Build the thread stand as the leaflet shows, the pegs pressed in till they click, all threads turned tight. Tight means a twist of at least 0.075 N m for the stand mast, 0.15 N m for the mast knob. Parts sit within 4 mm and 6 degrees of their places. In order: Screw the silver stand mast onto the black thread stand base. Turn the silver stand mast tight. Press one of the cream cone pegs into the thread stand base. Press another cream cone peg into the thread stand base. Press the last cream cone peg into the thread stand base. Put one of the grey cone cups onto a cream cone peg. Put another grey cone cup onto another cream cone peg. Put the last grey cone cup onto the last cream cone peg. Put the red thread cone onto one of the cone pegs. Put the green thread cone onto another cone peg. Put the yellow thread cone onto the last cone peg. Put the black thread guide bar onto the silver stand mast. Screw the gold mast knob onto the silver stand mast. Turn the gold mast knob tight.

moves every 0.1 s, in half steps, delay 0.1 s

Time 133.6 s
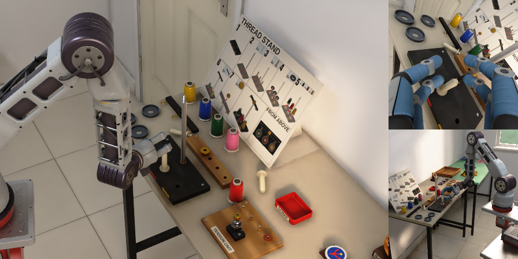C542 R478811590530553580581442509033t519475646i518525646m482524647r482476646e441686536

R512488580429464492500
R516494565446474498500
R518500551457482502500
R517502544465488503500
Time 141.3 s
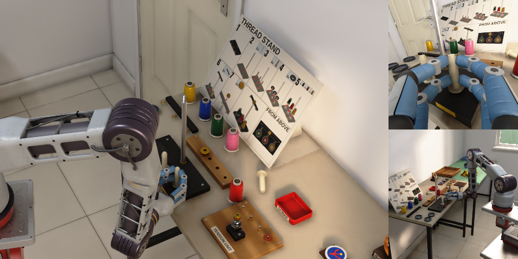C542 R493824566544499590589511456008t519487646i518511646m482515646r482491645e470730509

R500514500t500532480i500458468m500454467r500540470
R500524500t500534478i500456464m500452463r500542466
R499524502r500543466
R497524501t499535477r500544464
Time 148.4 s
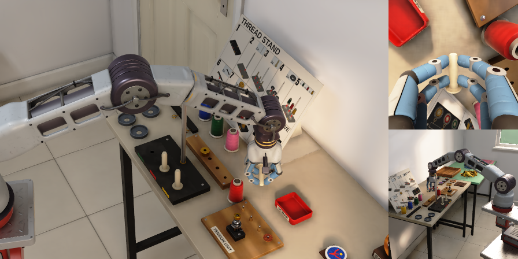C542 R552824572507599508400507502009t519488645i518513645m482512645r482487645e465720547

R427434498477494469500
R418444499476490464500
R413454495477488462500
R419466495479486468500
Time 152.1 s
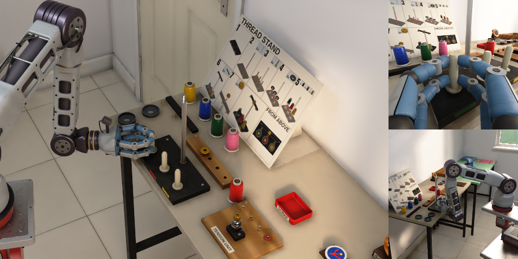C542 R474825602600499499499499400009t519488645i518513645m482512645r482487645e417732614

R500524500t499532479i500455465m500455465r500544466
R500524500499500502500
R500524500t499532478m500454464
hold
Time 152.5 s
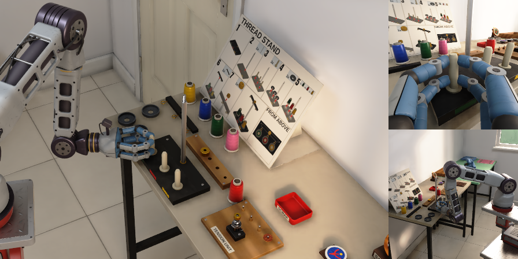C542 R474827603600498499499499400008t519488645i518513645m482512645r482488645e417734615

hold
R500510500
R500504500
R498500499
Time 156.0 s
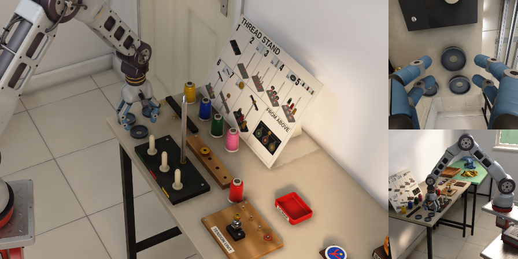C542 R463825628500600500409500459065t518460646i518540646m482540646r482460646e422691581

R498498499500502500500
R500500500
hold
hold
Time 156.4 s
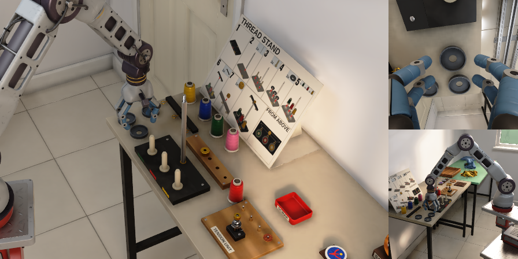C542 R463825628500600500408500460065t518460646i518540646m482540646r482460646e422691581

hold
R500518500
R501538498t500502500i500498500m500498500r500502500
R501548498t500505500i500495500m500495500r500505500
R500544500t500509500i500491500m500491500r500509500
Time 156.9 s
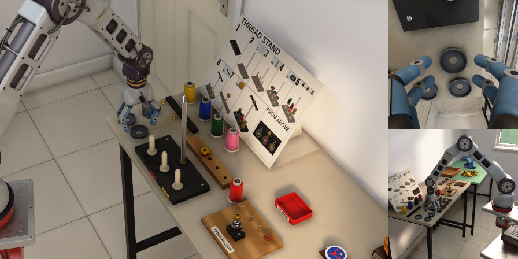C542 R463830628500600500408500460063t518460646i518540646m482539646r482461646e424695584

R500532500t500510500i500489500m500489500r500511500
R500518500t500504500i500496500m500497500r500503500
R500506500t500505499i500492499m500492499r500508499
Rt500511497i500484496m500483496r500517496
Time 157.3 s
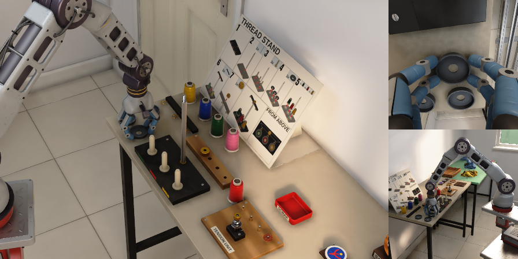C542 R463836628500600500408500460046t518469647i518531646m482531647r482469647e426698585

R500502500t500518495i500475493m500474492r500526492
hold
hold
hold
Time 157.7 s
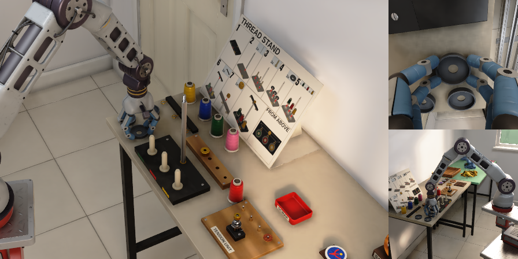C542 R463836628500600500408500460041t519472646i518528646m482529646r482471646e426698585

R500480500
R499456496500502500500
R503430480500514500500
R507416460500530500500
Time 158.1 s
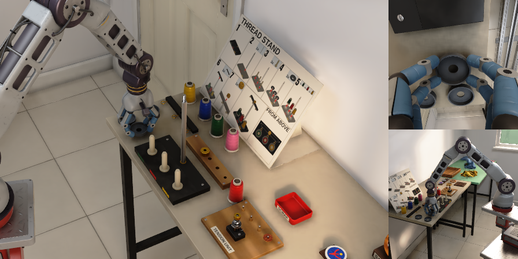C542 R463830627500600500408500462041t519472646i518528646m482529646r482471646e423692581

R514416435500552500500
R519428414500568500500
R527450397500576500500
R534470389499576502500
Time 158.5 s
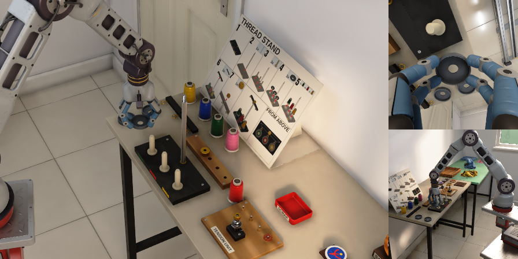C542 R467813612501600501400501502041t519472646i518528646m482529646r482471646e419680566

R547490394499562502500
R559502404500544500500
R561510428498522499500
R553510451498504499500
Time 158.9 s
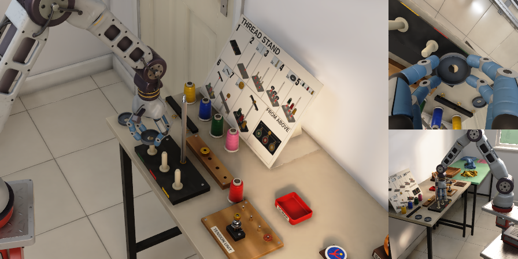C542 R476812592500600501409500541041t519472646i518528646m482529646r482471646e423678557

R536508474498496499500
R519504488
R508502496
R503500499500498500500
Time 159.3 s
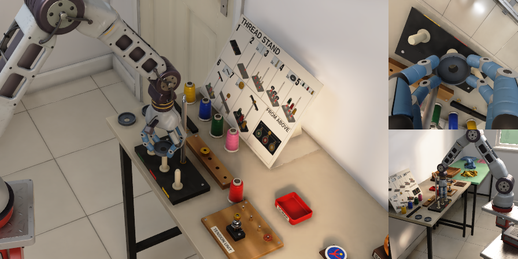C542 R484813585500600500409500542041t519472646i518528646m482529646r482471646e428681554

R502500501
hold
hold
hold
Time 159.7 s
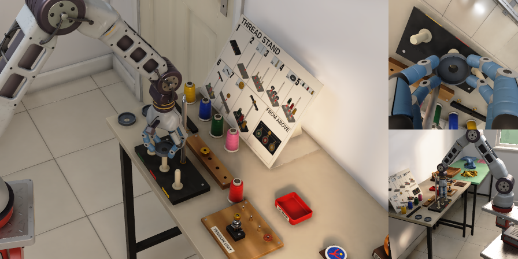C542 R485813585500600500409500541041t519472646i518528646m482529646r482471646e428681554

R500510500
R500522500
R500532500
R500538500
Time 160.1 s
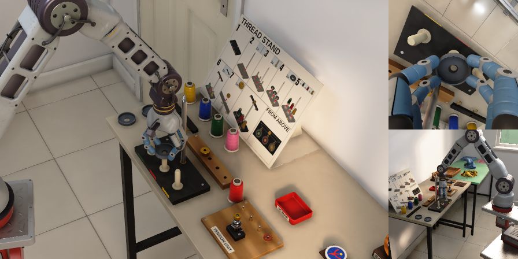C542 R485816585500600500409500541041t519472646i518528646m482529646r482471646e429682555

R500546500
R500552500
R500548500
R500540500t499512497i501483495m501482495r501518495
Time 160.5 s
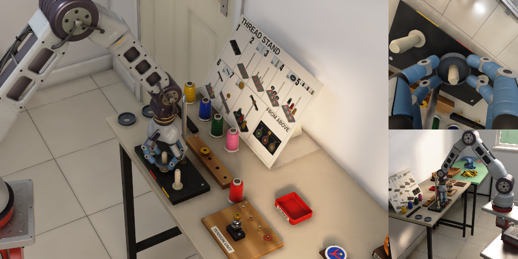C542 R485826585500600500409500541041t519472646i518528646m482529646r482471646e434687558

R500526500t500504499i500494499m500494499r500506499
R500514500t500499500i500501500m500501500r500499500
hold
Rt500499500
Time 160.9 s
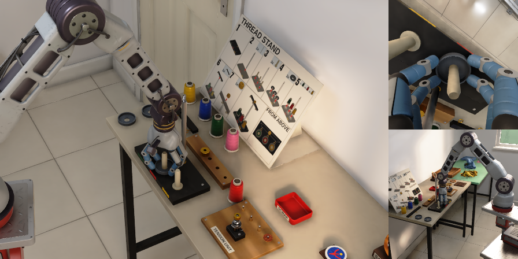C542 R484831585500600500409500541046t519469646i518531646m482532646r482469646e438690559

Ri500501500m500501500r500499500
Rt500497500i500502500m500502500r500498500
Rt500497500i500503500m500503500r500497500
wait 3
R500482500t500498500i500502500m500502500r500498500
R497458501t500494500i500506500m500505500r500494500
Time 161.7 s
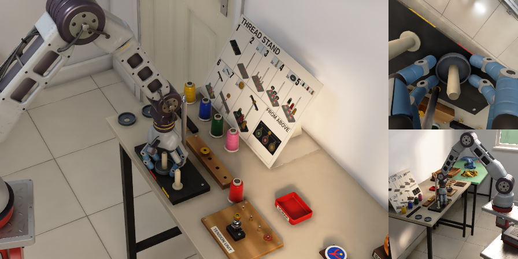C542 R484830585500600500409500541051t519466646i518534646m482534646r482466646e437689559

R484430505501502498500t500493500i500507500m500506500r500493500
R468416512501504498500
R455426537503510497500
R452450566503516499500
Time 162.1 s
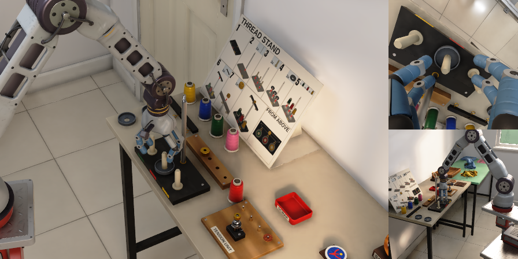C542 R479814589502600501411501545064t519460646i518540646m482539646r482460646e425679556

R458474591500514500500
R471490608500508500500
R483506617
R490510619499496502500
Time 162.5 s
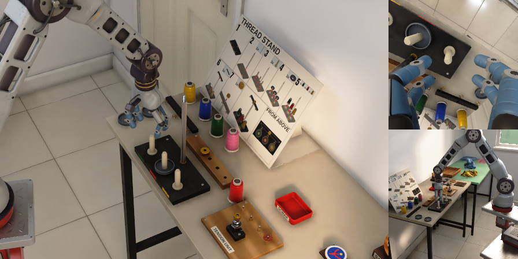C542 R472811611503600501414502551065t519459646i518540646m482540646r482460646e420681566

R495514619499492502500
R497516618501492503500
R502518617501492503500
R502516611499490502500
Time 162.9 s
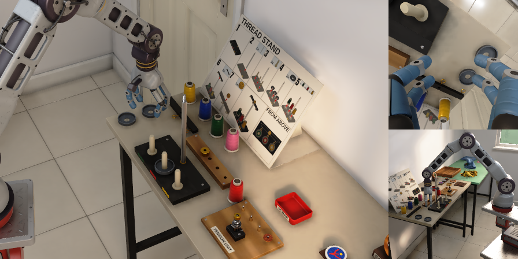C542 R471814633501600500411501547065t519459646i518540646m482540646r482460646e422688578

R502514592500492500500
R501510570502494501500
R501506545
R500504523
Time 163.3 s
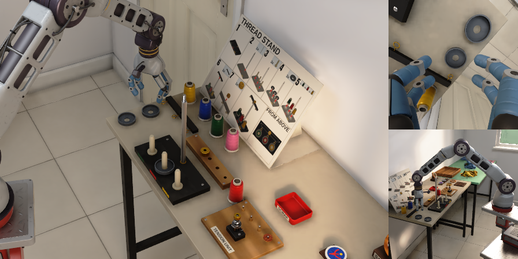C542 R471817651500600500409500542065t519459646i518540646m482540646r482460646e423700589

R501502509
R501502503500500500500
R500500500
hold
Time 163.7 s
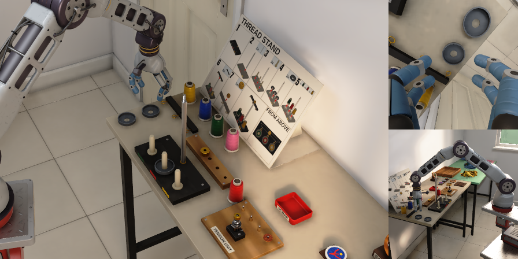C542 R472817653500600500409500542065t519459646i518540646m482540646r482460646e423702591

R498502499
R500516500
R500532500
R500544500
R499548497
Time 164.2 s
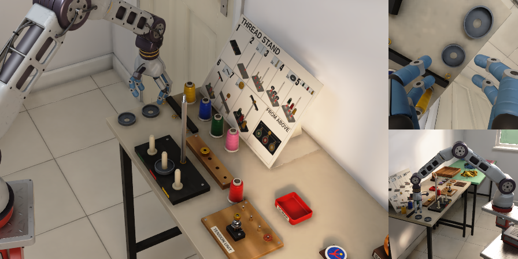C542 R471823653500600500409500542065t519459646i518540646m482540646r482460646e425705593

R499548497
R500546500t499502500i500498500m500498500r500502500
R500542500t499505500i500495500m500495500r500505500
R500536500t500509500i500491500m500491500r500509500
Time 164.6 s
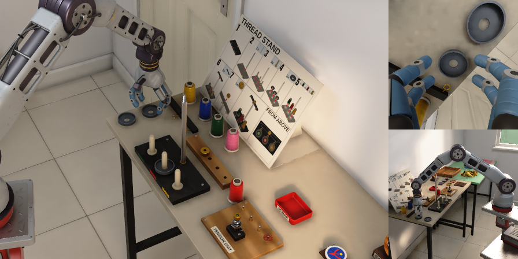C542 R471833653500600500409500542061t518461646i518539646m482538646r482461646e427710595

R500524500t500510500i500489500m500489500r500511500
R499512502i500493500m500493500r500507500
R500504500t500504499i500493499m500493499r500507499
Rt500509498i500486497m500485497r500515497
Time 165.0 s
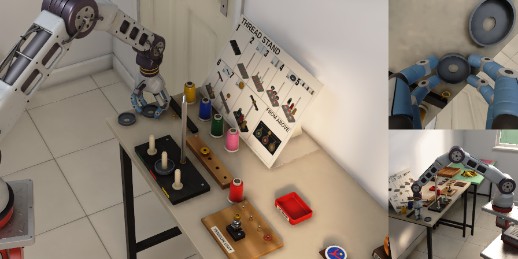C542 R471836653500600500409500542044t518470646i518530646m482530646r482469646e427712596

Rt500515496i500477493m500476493r500524493
Rt500516495i500477493m500476492r500524492
Rt500515496
Rr500523493
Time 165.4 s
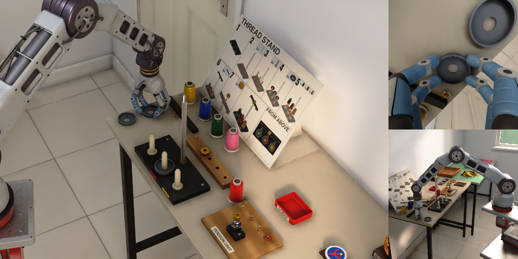C542 R471836653500600500409500542040t519472646i518528646m482528646r482471646e428712596

R500498500m500478493
R500480500
R499458497500498500500
R502438482500492500500
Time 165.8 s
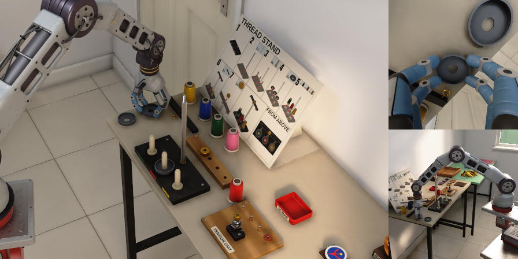C542 R471832653500600500409500541040t519472646i518528646m482528646r482471646e427709595

R504428457500486500500
R507430426500476500500
R506442403500468500500
R509454389500464500500
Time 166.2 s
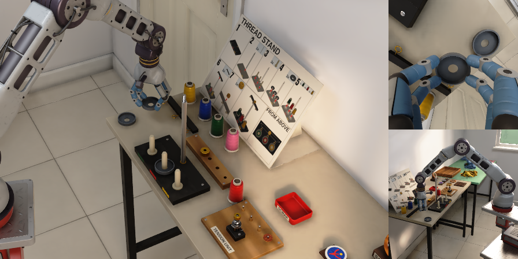C542 R472818638500600500403500525040t519472646i518528646m482528646r482471646e424695583

R508462384498462499500
R508476384497464501500
R507488388498466499500
R505498405498472499500
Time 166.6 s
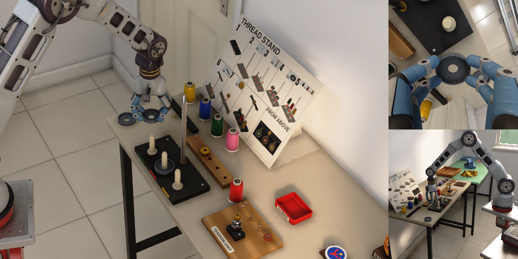C542 R474812617500600500400500502040t519472646i518528646m482528646r482471646e423686572

R503502429498478499500
R504506457499486502500
R502504475499494502500
R501502490498498499500
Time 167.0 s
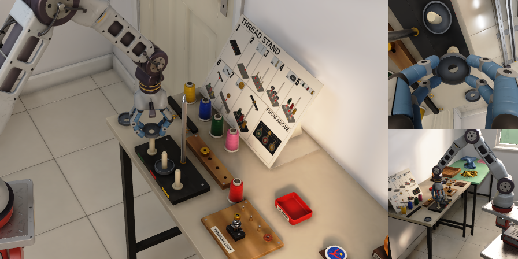C542 R475813603500600500401500487040t519472646i518528646m482528646r482471646e423681563

hold
hold
R500512500
R500524500
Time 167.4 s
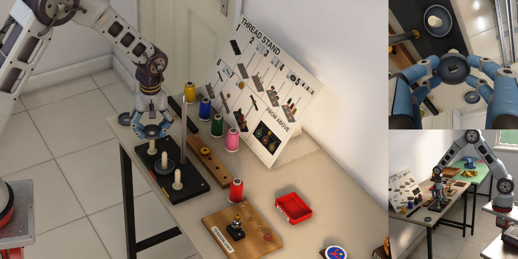C542 R475814602500600500401500487040t519472646i518528646m482528646r482471646e424681563

R500532500
R500536500
R499544502
R500552500
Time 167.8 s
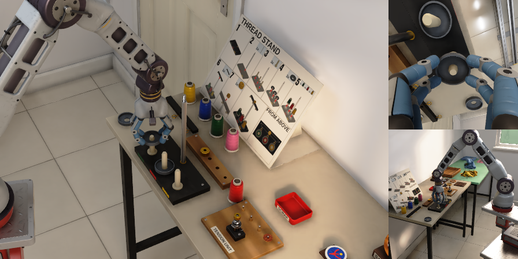C542 R475822602500600500401500487040t519472646i518528646m482528646r482471646e427685566

R500548500
R500540500t499511497i501484495m501483495r501517495
R500528500t500504499i500494499m500494499r500506499
R500514500t500499500i500501500m500501500r500499500
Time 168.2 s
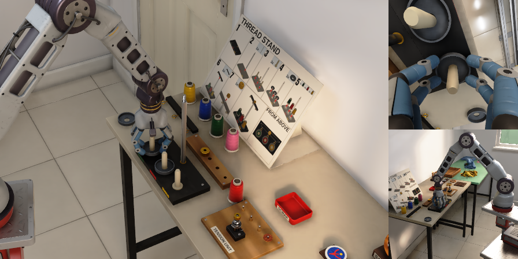C542 R475831602500600500401500487041t519471646i518529646m482528646r482471646e431690569

R500504500
R500502500t500499500
Ri500501500m500501500r500499500
Rt500497500i500502500m500502500r500498500
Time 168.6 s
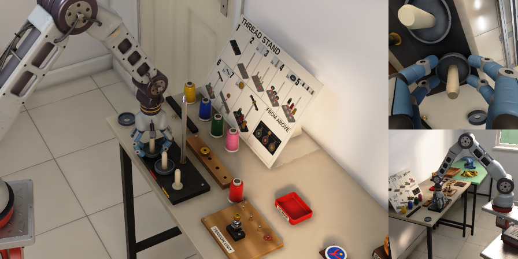C542 R475831602500600500401500487045t519469646i518530646m482530646r482469646e432691570

Rt500497500i500503500m500503500r500497500
hold
Rm500502500
Rm500502500
R500496500t499498501i500502501m500503501r500498501
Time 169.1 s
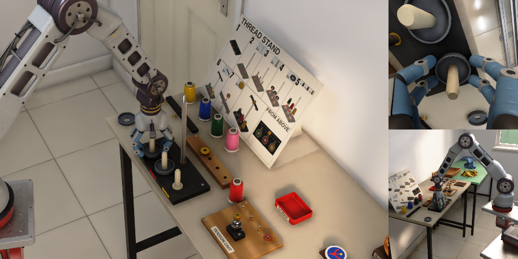C542 R475831602500600500401500487050t519467646i518533646m482533646r482466646e432691570

R500482500t499494501i500506501m500506501r500495501
R499464502t499493500i500507500m500506500r500494500
R495452513500498500500t500495500i500505500m500505500r500495500
R487452531i500503500
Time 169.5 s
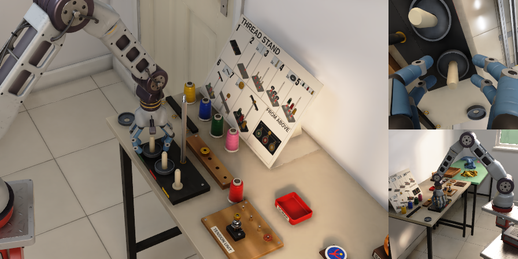C542 R475826603500600500401500487062t518461647i518539646m482538647r482462647e430688568

R472470558500498500500
R459490581
R450506595
R447512598
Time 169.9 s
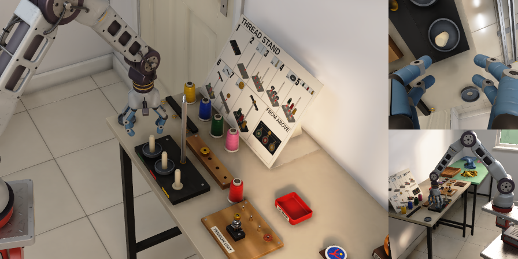C542 R466821619500600499401500485065t519459647i518540647m482540647r482460647e422687575

R445516597502500501500
R448516590502502501500
R457512574
R469508553
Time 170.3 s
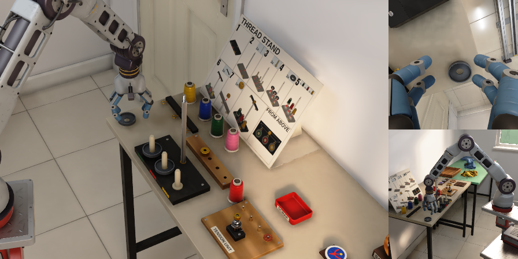C542 R456824638500600500401500486065t519459647i518540647m482540647r482460647e417692586

R481506531
R490504518
R495502507
R499500502
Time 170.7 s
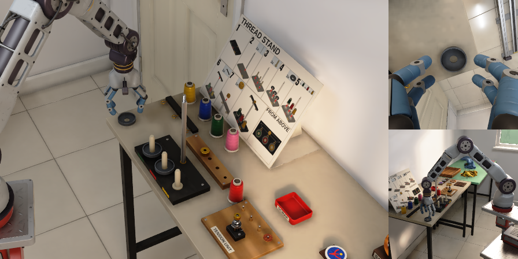C542 R453825643500600500401500486065t519459647i518540647m482540647r482460647e416694589

hold
hold
R500518500
R500538500t500502500i500498500m500498500r500502500
R500548500t500505500i500495500m500495500r500505500
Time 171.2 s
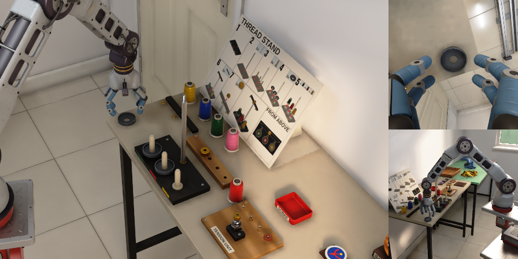C542 R453828643500600500401500486065t519459647i518540647m482540647r482460647e416695590

R500544500t500509500i500491500m500491500r500509500
R500532500t500510500i500489500m500489500r500511500
R500518500i500493500m500493500r500507500
R500506500t500505499i500492499m500492499r500508499
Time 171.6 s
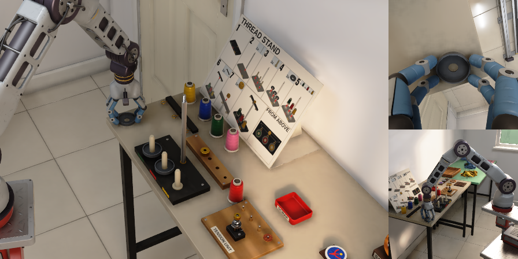C542 R453836643500600500401500486045t519470647i518530647m482530647r482470647e419700593

Rt500511497i500484496m500484496r500516496
Rt500517495i500476492m500475492r500524492
Rt500517495i500476492r500525492
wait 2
R500482500
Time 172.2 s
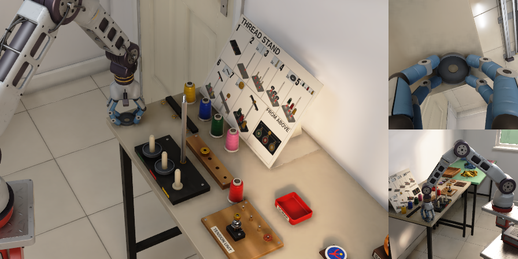C542 R453836643500600500401500486040t519472646i518528646m482528646r482472646e419700593

R501460496
R505440479
R509432455
R517436426500498500500
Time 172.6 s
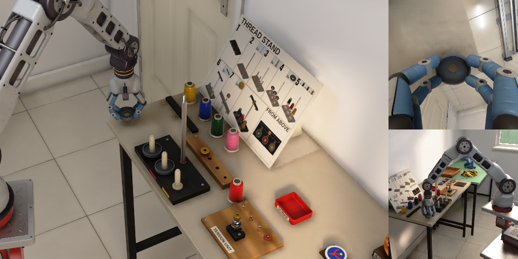C542 R453827640500600500401500486040t519472646i518528646m482528646r482472646e417695590

R522448406500496500500
R528458395500496500500
R531464392498496499500
R535472392
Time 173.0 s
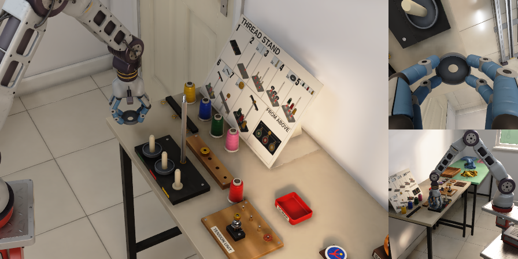C542 R459815616501600501401501483040t519472646i518528646m482528646r482472646e416681571

R540478391498498499500
R549486394
R556490399
R566496402
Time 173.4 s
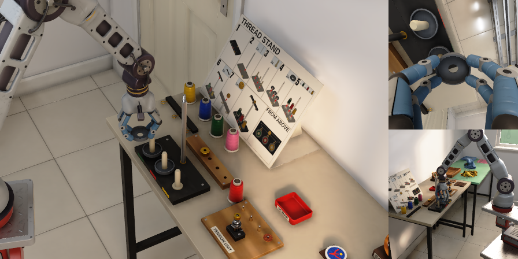C542 R470812594501600500402501482040t519472646i518528646m482528646r482472646e420677558

R571500406
R576506414499504502500
R578506421
R566506436498504499500
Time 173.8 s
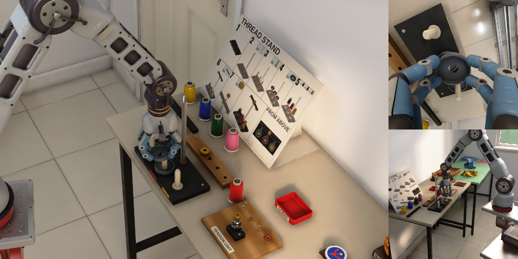C542 R486812575499600501401499484040t519472646i518528646m482528646r482472646e429679549

R550504452498504499500
R533504471498504499500
R520502484
hold
